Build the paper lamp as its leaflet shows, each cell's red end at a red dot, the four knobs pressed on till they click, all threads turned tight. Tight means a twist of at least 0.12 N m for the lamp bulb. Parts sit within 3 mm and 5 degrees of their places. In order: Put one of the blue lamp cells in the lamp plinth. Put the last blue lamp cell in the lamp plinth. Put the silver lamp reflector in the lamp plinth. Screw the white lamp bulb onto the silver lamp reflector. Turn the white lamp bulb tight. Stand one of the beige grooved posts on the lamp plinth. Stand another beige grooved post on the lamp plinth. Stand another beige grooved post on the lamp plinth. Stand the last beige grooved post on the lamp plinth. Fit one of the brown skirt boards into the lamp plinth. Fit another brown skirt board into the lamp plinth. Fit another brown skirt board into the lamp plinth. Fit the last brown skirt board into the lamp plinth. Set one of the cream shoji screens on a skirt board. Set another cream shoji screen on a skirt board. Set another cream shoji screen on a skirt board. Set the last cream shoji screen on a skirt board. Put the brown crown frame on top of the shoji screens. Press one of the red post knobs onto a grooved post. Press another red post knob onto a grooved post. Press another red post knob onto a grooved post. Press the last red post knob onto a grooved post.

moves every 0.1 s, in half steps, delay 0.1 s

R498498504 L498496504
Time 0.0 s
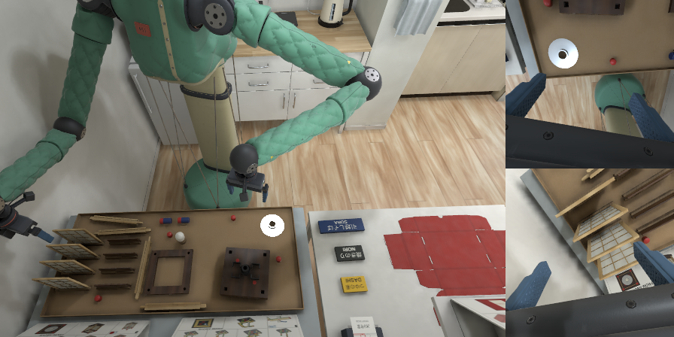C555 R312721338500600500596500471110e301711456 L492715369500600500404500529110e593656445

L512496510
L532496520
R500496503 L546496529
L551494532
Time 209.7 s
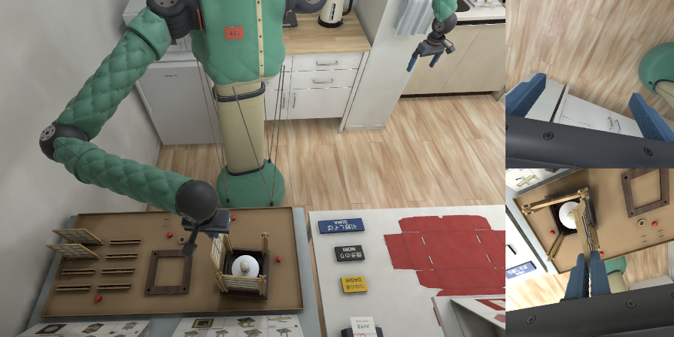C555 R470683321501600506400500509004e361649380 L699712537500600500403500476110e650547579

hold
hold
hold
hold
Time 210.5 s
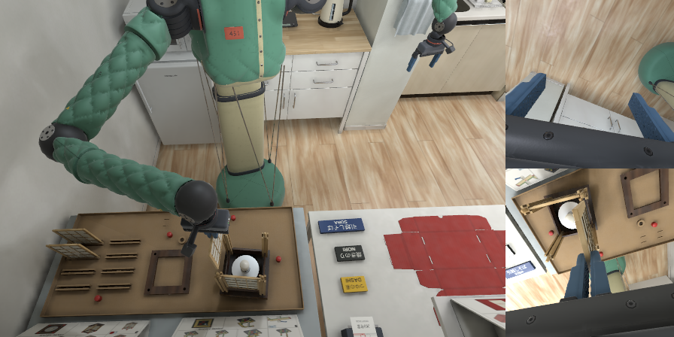C555 R470684321500600506400500508004e361649381 L699712537500600500403500476110e650547579

R496508501
R496508501
R497506503
R499508501
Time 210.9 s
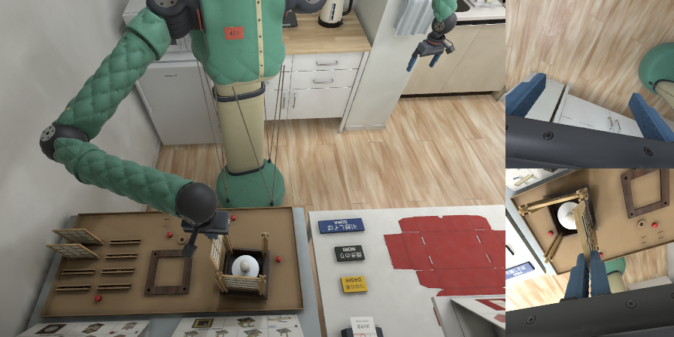C555 R470686321500600506400500509004e361650381 L699711537500600500403500477110e650547579

R499508501
R497508503
R496506501
R496506501
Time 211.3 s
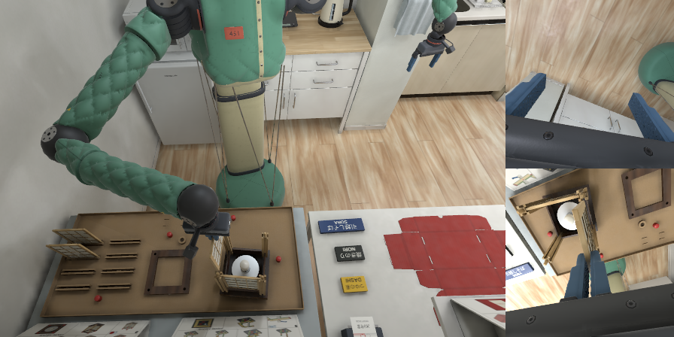C555 R470688321500600506400500508004e361651381 L699712537500600500403500476110e650547579

R496506501
R497508503
R497506500
R497504497
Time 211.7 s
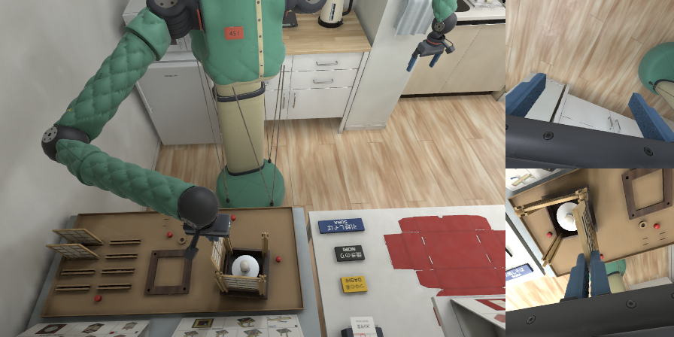C555 R470690321500600506400500509004e361652382 L699712537500600500403500476110e650547579

R499504499
R498506504497500500500
R497506508494500500500
R495504510494500500500
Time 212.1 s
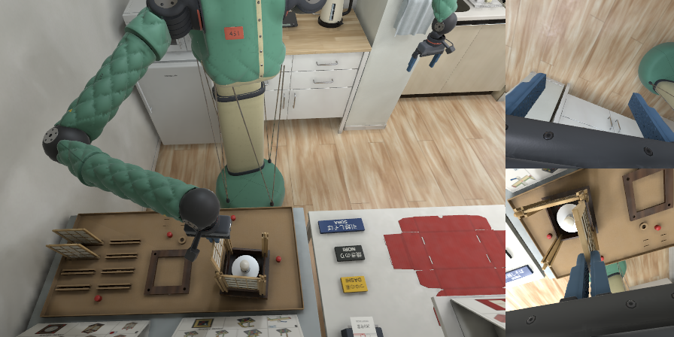C555 R470692321500600504400500509004e361652382 L699712537500600500403500477110e650547579

R497502511494500500500
R498502510494500500500
R498502507
hold
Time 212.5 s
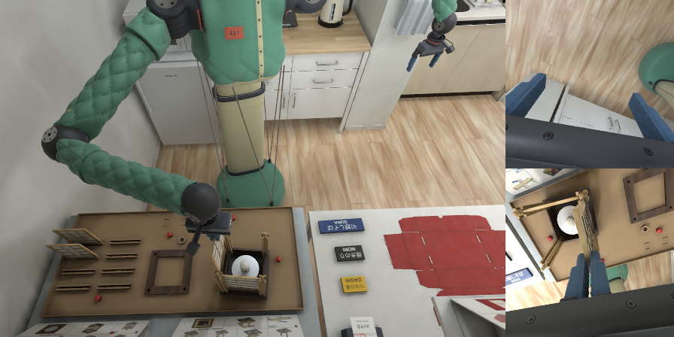C555 R470693323500600500400500509004e359653383 L699712537500600500403500476110e650547579

hold
R496520501
R496546501
R496566501
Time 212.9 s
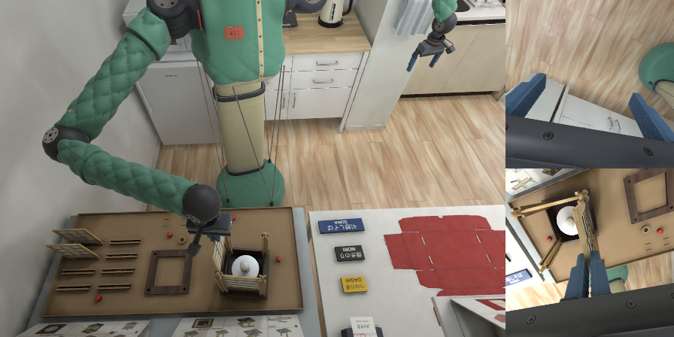C555 R470698322500600500400500509004e359655384 L699712537500600500403500477110e650547579

R497572503
R497578503
R499576501
R499576501
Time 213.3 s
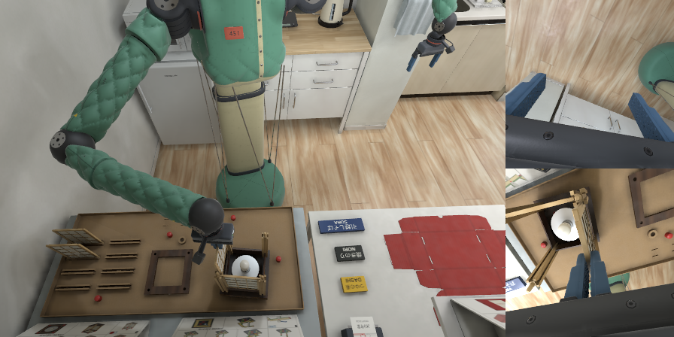C555 R470717322500600501400500509004e360662386 L699712537500600500403500477110e650547579

R497572503
R497558503499500501500
R496542501e514514498
R497528500e511510498
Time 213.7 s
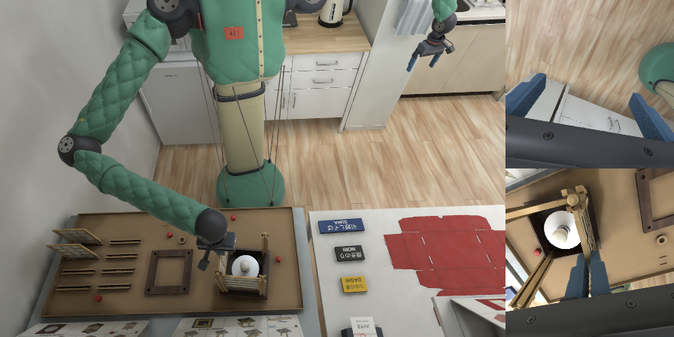C555 R470729322499600500400499509004e361666387 L699712537500600500403500476110e650547579

R496518501e509506498
R497510503
hold
hold
